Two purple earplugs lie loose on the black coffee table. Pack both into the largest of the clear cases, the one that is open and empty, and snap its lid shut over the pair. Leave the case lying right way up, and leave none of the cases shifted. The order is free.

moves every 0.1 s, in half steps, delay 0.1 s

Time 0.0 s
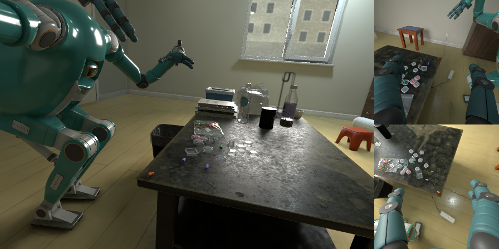C517 R465491389563577510513502401126t500425646i512574647m488574647e391490335 L488508510501524403400495498126t500575645i512426647m488426647e433540588

hold
Re506508500
Re516514501
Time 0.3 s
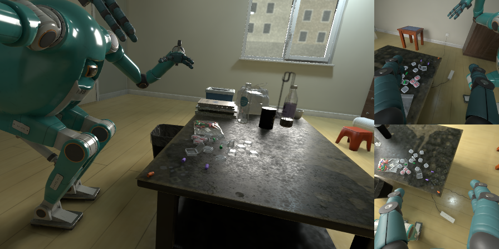C517 R465491389563577510513502401126t500425646i512574647m488574647e391490335 L488508510501524403400495498126t500575645i512426647m488426647e433540588

Re528524502
Re528524502
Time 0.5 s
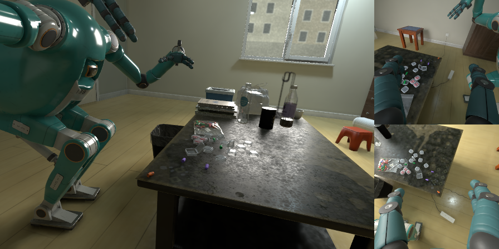C517 R465491389563577510513502401126t500425646i512574647m488574647e394493335 L488508510501524403400495498126t500575645i512426647m488426647e433540588

Re530522504
Re530522504
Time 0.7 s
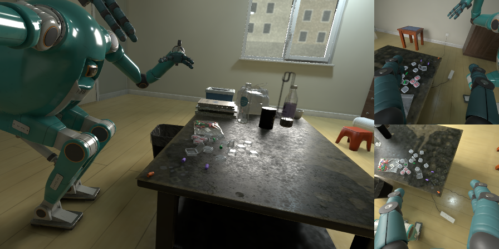C517 R465491389563577510513502401126t500425646i512574647m488574647e397495335 L488508510501524403400495498126t500575645i512426647m488426647e433540588

Re532522506
R500500500e532522506
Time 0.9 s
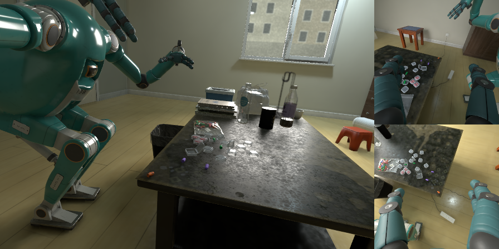C517 R465491389563577510513502401126t500425646i512574647m488574647e401498336 L488508510501524403400495498126t500575645i512426647m488426647e433540588

Re535522508
Re537524510
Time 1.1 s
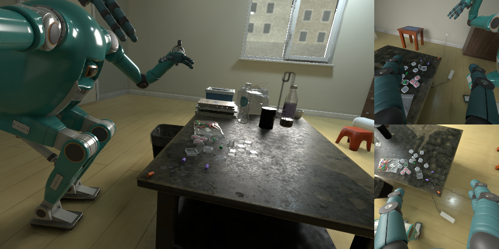C517 R465491389563577510513502401126t500425646i512574647m488574647e405500337 L488508510501524403400495498126t500575645i512426647m488426647e433540588

Re539522512
Re533518510
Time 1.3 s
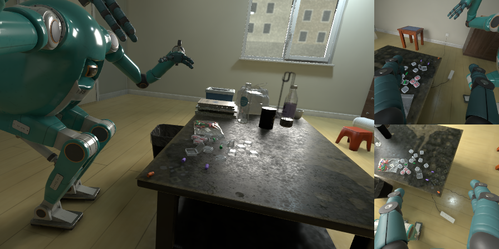C517 R465491389563577510513502401126t500425646i512574647m488574647e409503338 L488508510501524403400495498126t500575645i512426647m488426647e433540588

hold
hold
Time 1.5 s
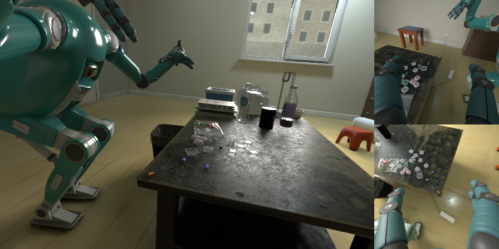C517 R465491389563577510513502401126t500425646i512574647m488574647e411504338 L488508510501524403400495498126t500575645i512426647m488426647e433540588

hold
hold
R506508504498498500500t500505500i500495500m500495500
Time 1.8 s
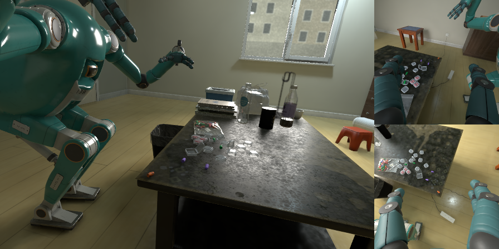C517 R465491389563577510513502401126t500425646i512574647m488574647e411504338 L488508510501524403400495498126t500575645i512426647m488426647e433540588

R514518505494494500500t500512500i500488500m500488500e490500499
R523534509490490503500e476494494
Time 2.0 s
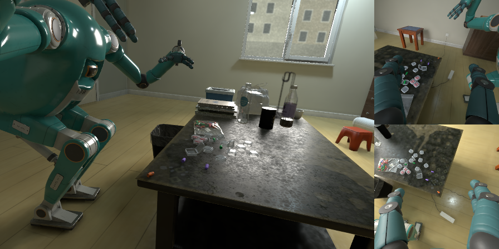C517 R466492389563577510514501401126t500428646i512571647m488571647e410504338 L488508510501524403400495498126t500575645i512426647m488426647e433540588

R531546512486484503500t500510499i500490499m500490499e476492494
R539558516482480503500t500507500i500489500m500489500
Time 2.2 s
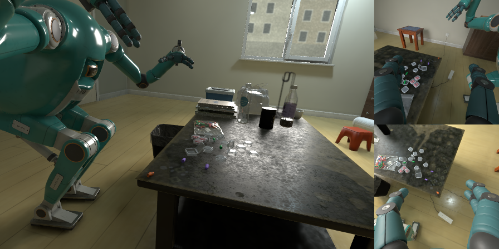C517 R469497390562578509519497402109t500436646i512562647m488562647e407503337 L488508510501524403400495498126t500575645i512426647m488426647e433540588

R545564515480478503500t500506500i500489500m500489500
R545568515480478503500t500506500i500488500m500488500
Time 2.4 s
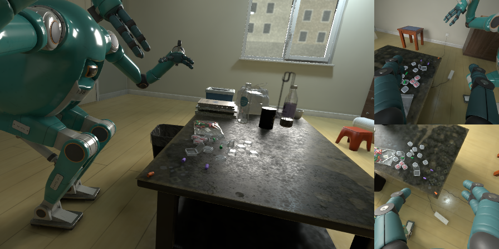C517 R474503392560580508526490404098t500441646i512556647m488556647e407502337 L488508510501524403400495498126t500575645i512426647m488426647e433540588

R545566517480476503500t500506500i500489500m500489500
R543566517480474503500t500507500i500488500m500488500
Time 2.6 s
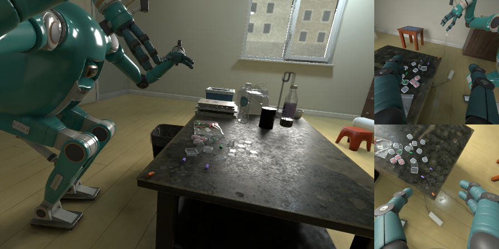C517 R479511394558581507535483408088t500444646i512549647m488549647e407501337 L488508510501524403400495498126t500575645i512426647m488426647e433540588

R543566517480474503500t500508500i500488500m500488500
R541566515480476503500t500509500i500488500m500488500
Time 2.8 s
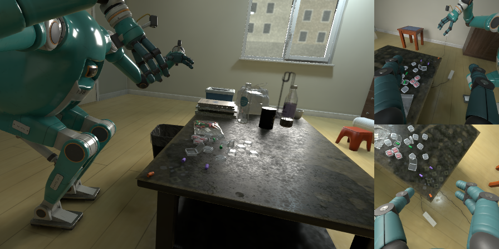C517 R484520396555583506546475415074t500449646i512540647m488540647e409497337 L488508510501524403400495498126t500575645i512426647m488426647e433540588

R541564515480476503500t500509500i500488500m500488500
R539562516482474503500t500509500i500488500m500488500e535456508 Le500500498
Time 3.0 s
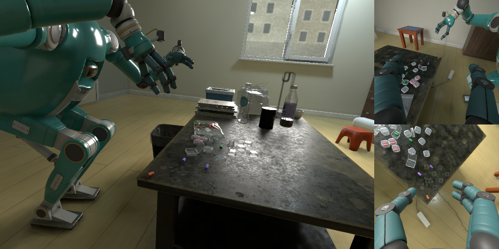C517 R489528398554584504554469422062t500455646i512534647m488534647e412490338 L488508510501524403400495498126t500575645i512426647m488426647e433540588

R539560512482476503500t500509500i500488500m500488500e541502509
R539560514482474503500t500512500i500489500m500489500
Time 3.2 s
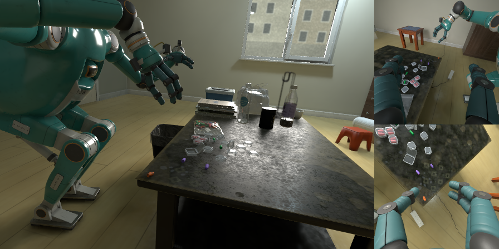C517 R493534399552585503561465429050t500460646i512527647m488527647e416490339 L488508510501524403400495498126t500575645i512426647m488426647e433540588

R539562516482474503500t500512500i500494500m500494500
R537564516482474503500t500512500i500496500m500496500
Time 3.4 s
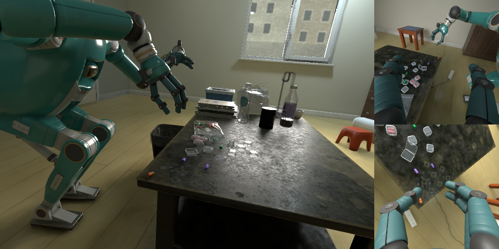C517 R496539400551586502567462436040t500466646i512522647m488522647e422497341 L488508510501524403400495498126t500575645i512426647m488426647e433540588

R535564516482474505500t500512500
R537562514482474505500t500501499i500498499m500498499
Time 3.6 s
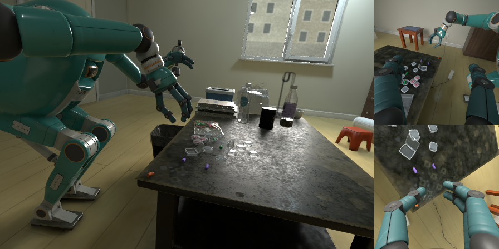C517 R501549402549587501575459448029t500475646i512520647m488520647e426504343 L488508510501524403400495498126t500575645i512426647m488426647e433540588

R537562514482474505500t500503500i500499500m500499500
R537560514484474507500t500502500i500499500m500499500
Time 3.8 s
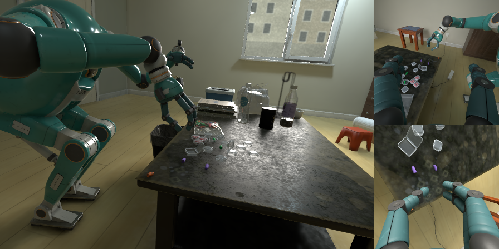C517 R504554403547588500579458456027t500475646i512519646m488519646e430509347 L488508510501524403400495498126t500575645i512426647m488426647e433540588

R537554514487476511500t500504500i500499500m500499500
R539548514489478515500i500499500m500499500
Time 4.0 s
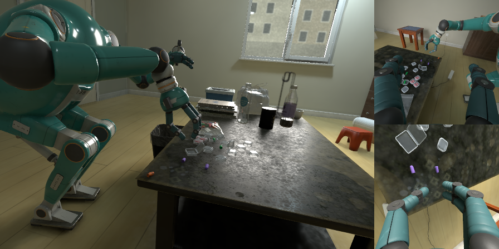C517 R509562405543590499586459469024t500478646i512519647m488519647e434513350 L488508510501524403400495498126t500575645i512426647m488426647e433540588

R541544515491478519500t500502500i500501500m500501500
R541540515493480522500i500501500m500501500
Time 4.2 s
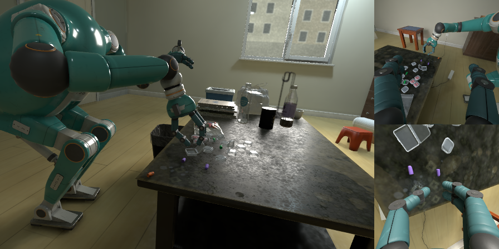C517 R513566406538592499590463476023t500479646i512518647m488518647e440516355 L488508510501524403400495498126t500575645i512426647m488426647e433540588

R541534513496484524500
R539528514497486522500
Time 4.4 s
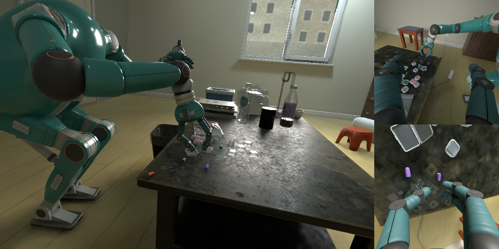C517 R517570408530596499594471483023t500479646i512519647m488519647e445517360 L488508510501524403400495498126t500575645i512426647m488426647e433540588

R533524512497488518500
R523518509497490514500
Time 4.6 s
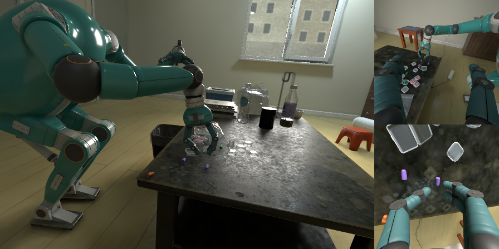C517 R522574409520598500597480489023t500480646i512519647m488519647e450518365 L488508510501524403400495498126t500575645i512426647m488426647e433540588

R512512505499494508500
R506504504500498504500
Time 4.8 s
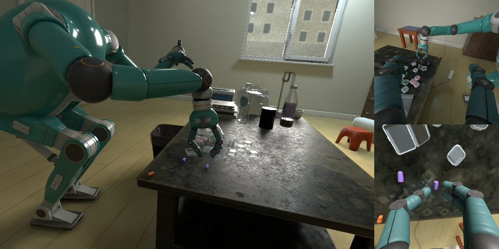C517 R523575410516599500598484492023t500480646i512519647m488519647e452518368 L488508510501524403400495498126t500575645i512426647m488426647e433540588

R502502500
hold
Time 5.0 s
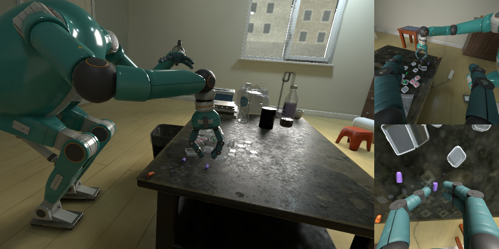C517 R524575410515599500599485492023t500480646i512519647m488519647e453518368 L488508510501524403400495498126t500575645i512426647m488426647e433540588

R500500500
hold
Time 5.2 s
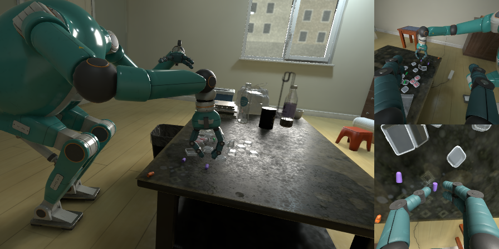C517 R524575410515599500598485492023t500480646i512519647m488519647e453518368 L488508510501524403400495498126t500575645i512426647m488426647e433540588

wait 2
R500504498500502502500
R502510496500506506500
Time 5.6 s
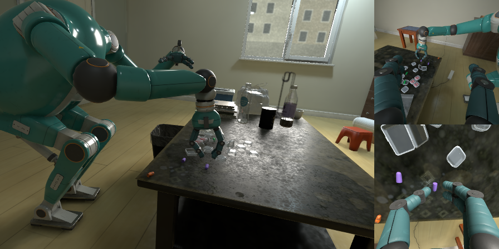C517 R524576410515599500599485492023t500480646i512519647m488519647e453518368 L488508510501524403400495498126t500575645i512426647m488426647e433540588

R502516496501512510500
R502520494501516512500
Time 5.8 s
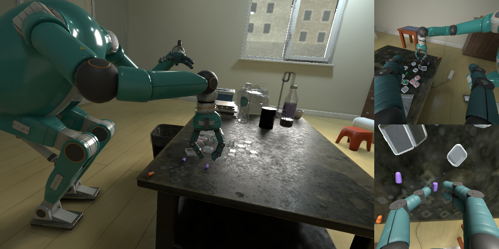C517 R524578409510600500598490486023t500480646i512519647m488519647e454519370 L488508510501524403400495498126t500575645i512426647m488426647e433540588

R503524492501514510500
R504526494501512508500t500501500
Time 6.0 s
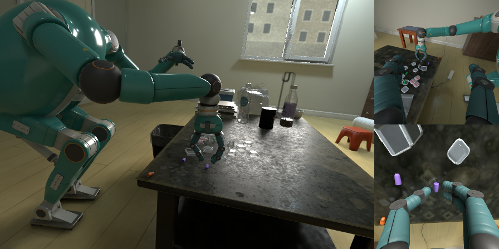C517 R524581409506600499598494481023t500480646i512519647m488519647e455520372 L488508510501524403400495498126t500575645i512426647m488426647e433540588

R502522496500508506500i500499500m500499500
R500518498t500502500i500498500m500498500
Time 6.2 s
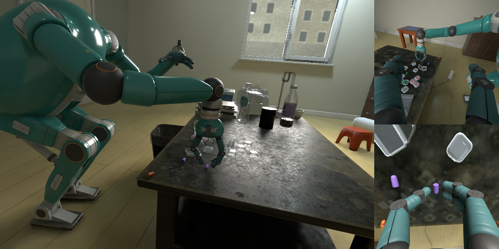C517 R524583408504600500598496478022t500480646i512519647m488519647e456521373 L488508510501524403400495498126t500575645i512426647m488426647e433540588

R500514500i500499500m500499500
R500508500i500498500m500498500
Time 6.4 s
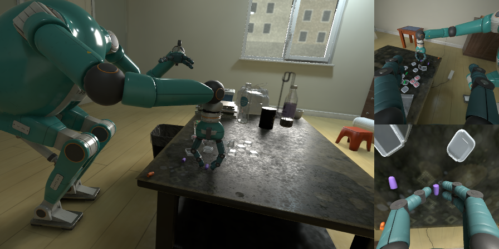C517 R524584408504600500598496478020t500481646i512518647m488518647e456521374 L488508510501524403400495498126t500575645i512426647m488426647e433540588

R500506500
hold
Rt500501500
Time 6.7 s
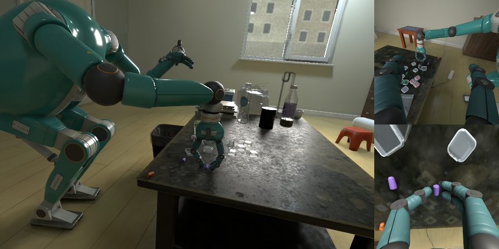C517 R524584408504600500598496478018t500482645i512517647m488517647e456521374 L488508510501524403400495498126t500575645i512426647m488426647e433540588

hold
R500504500
R500500500
R500498500t500504500i500496500m500496500
Rt500505500i500495500m500495500
R500498498t500505500i500495500m500495500
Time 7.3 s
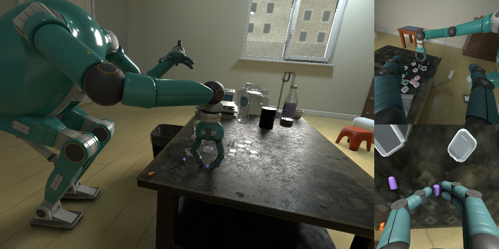C517 R524584408504600500598496478015t500484645i512515647m488515647e456521373 L488508510501524403400495498126t500575645i512426647m488426647e433540588

Rt500502499i500498499m500498499
Rt500504499i500497499m500497499
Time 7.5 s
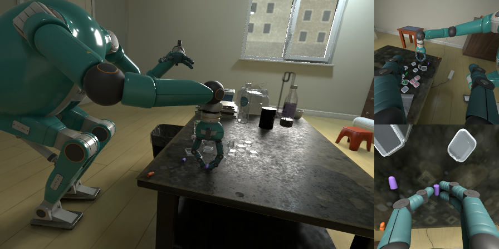C517 R524584408504600499598496478007t500488645i512512646m488512646e455521373 L488508510501524403400495498126t500575645i512426647m488426647e433540588

Ri500497499
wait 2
Rm500498500
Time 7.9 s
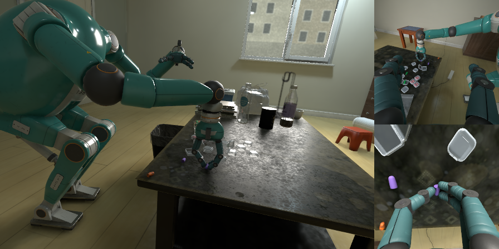C517 R524584408504600499598496478005t500489645i512510646m488510646e455521373 L488508510501524403400495498126t500575645i512426647m488426647e433540588

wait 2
R500494502
R498486504500498500500t500502499
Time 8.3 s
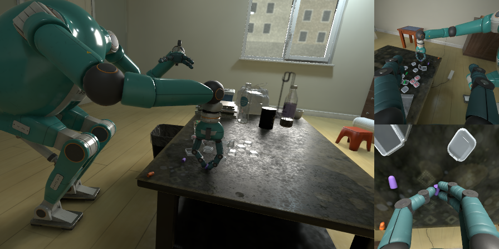C517 R524583408504600500598496479004t500489645i512510646m488510646e456521373 L488508510501524403400495498126t500575645i512426647m488426647e433540588

R495474510500494496500i500498500
R487468521499490492500
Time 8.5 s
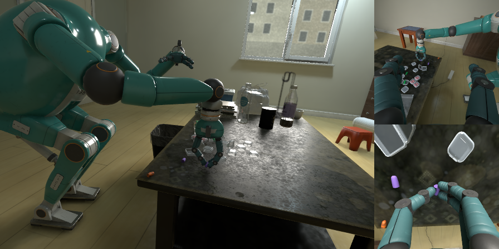C517 R523580409506600499598494480004t500489645i512510646m488510646e455520372 L488508510501524403400495498126t500575645i512426647m488426647e433540588

R480468535499484488500
R477472546499478484500
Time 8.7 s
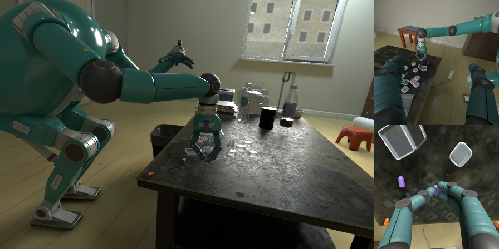C517 R521576414512599500599488488003t500490644i512510646m488510646e454519370 L488508510501524403400495498126t500575645i512426647m488426647e433540588

R473482552501474482500
R471492552501474482500t500501500
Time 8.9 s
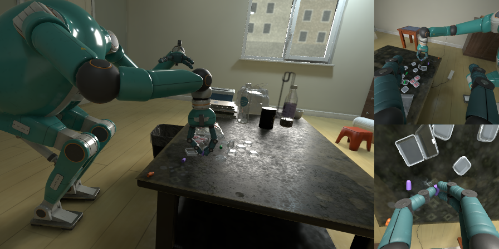C517 R518574420519598501598481498003t500490644i512509646m488510646e453519369 L488508510501524403400495498126t500575645i512426647m488426647e433540588

R469498554501474482500
R471500556501474482500e486518499
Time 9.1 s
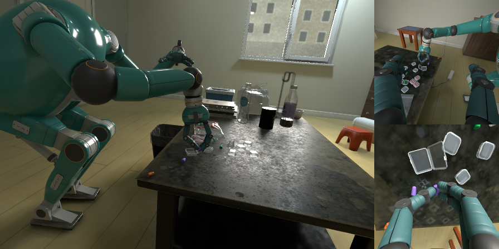C517 R516574425524597503597476506003t500489645i512509646m488510646e451520368 L488508510501524403400495498126t500575645i512426647m488426647e433540588

R473502552501478484500
R477502544501484488500i500500499
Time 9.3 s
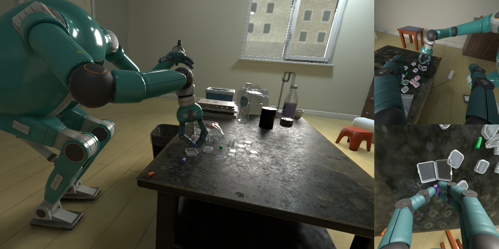C517 R512574432531595506594468515003t500489645i512509646m488510646e450522368 L488508510501524403400495498126t500575645i512426647m488426647e433540588

R484502531499490492500i500501500
R491502519500494496500t500500501
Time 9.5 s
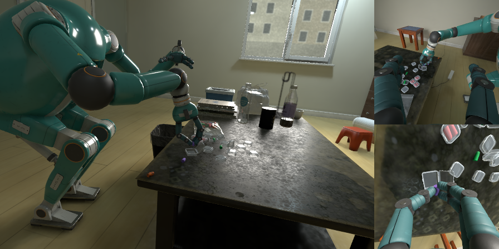C517 R511574435533594506592466518004t500490645i512510646m488510646e450523369 L488508510501524403400495498126t500575645i512426647m488426647e433540588

R497500508
R498500502t500501500i500499500
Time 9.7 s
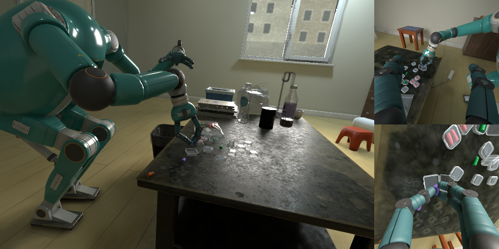C517 R510574435533594507592466519005t500489646i512510646m488510646e450524369 L488508510501524403400495498126t500575645i512426647m488426647e433540588

hold
hold
R500500500
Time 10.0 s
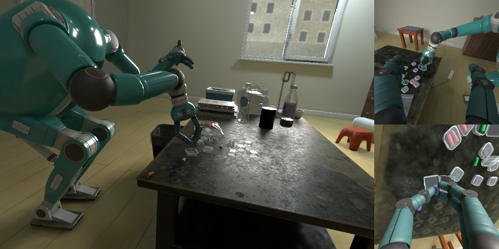C517 R510574435533594507592466519004t500489645i512510646m488510646e450524369 L488508510501524403400495498126t500575645i512426647m488426647e433540588

hold
Rt500500499
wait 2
R502504502500498500500
R504510502t500502500i500499500
